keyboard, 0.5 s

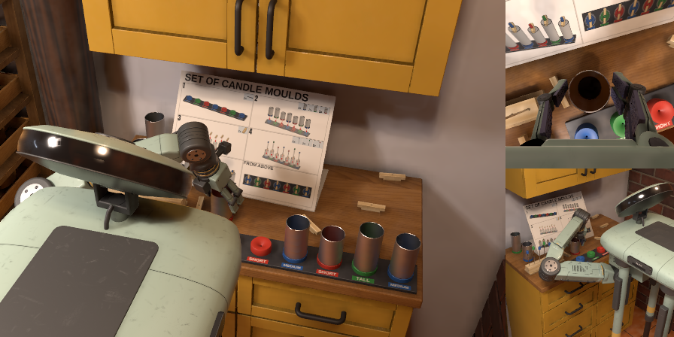R -50 952 1146, 23 91 35, 84 0 -54, 74. Camera 1017, 2 60 80, 100 -3 0

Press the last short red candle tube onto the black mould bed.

> f2 x33
